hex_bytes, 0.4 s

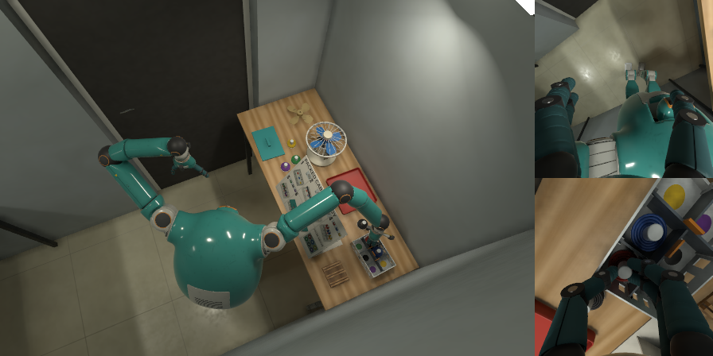R 540 1633 385, 12 99 -9, -42 -3 -91, 10, tips 0 -15 145, 12 12 146, -12 12 147. L -323 1333 606, 0 100 -1, 99 0 -17, 126, tips 0 75 145, 12 -74 147, -12 -74 147. Base. Camera 1681, 1 92 40, 100 -1 0

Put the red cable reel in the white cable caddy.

800800800800800800D8F80079681880085A810800862812800800800800800800000800800800800800800800800800800800800
